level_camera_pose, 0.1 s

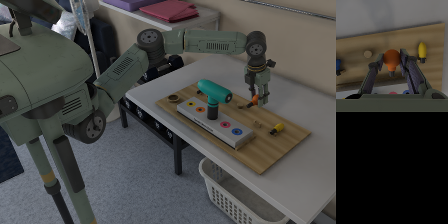R 326 633 944, 19 98 11, 51 0 -86, 39. Base. Camera 738, -3 59 81, 100 5 0
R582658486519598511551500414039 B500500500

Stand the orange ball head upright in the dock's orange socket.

R573654493532594514543499410001
